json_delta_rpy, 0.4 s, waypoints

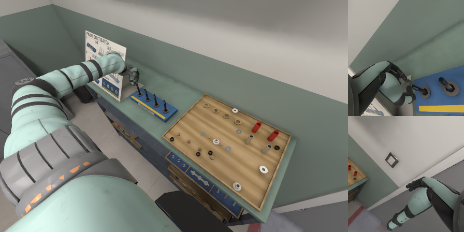R 405 -350 507, 0 0 -100, 100 0 0, 81, tips 13 -10 103, 18 89 104, 3 90 105. L 432 637 109, 0 0 -100, -88 -47 0, 8, tips 15 -23 91, 15 -53 92, 4 -35 55. Base. Head 40 47. Camera 97 52 583, 46 44 -77, 64 -76 -6

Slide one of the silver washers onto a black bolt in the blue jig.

{"right": {"position": {"x": 0.1, "y": 0.0, "z": 0.0}, "rotation": {"roll": 0.1, "pitch": 0.0, "yaw": 0.0}}, "left": {"position": {"x": -1.2, "y": -0.8, "z": -9.5}, "rotation": {"roll": -2.3, "pitch": -1.2, "yaw": 0.0}, "grip": 0.00, "thumb": {"thumb_x": -0.8, "thumb_y": -3.0, "thumb_z": -1.3}, "index": {"index_x": 0.4, "index_y": 3.8, "index_z": -1.5}, "middle": {"middle_x": 0.0, "middle_y": -0.1, "middle_z": 0.2}}, "base": {"forward": 0.1, "left": -0.2, "turn_left": 0.0}}
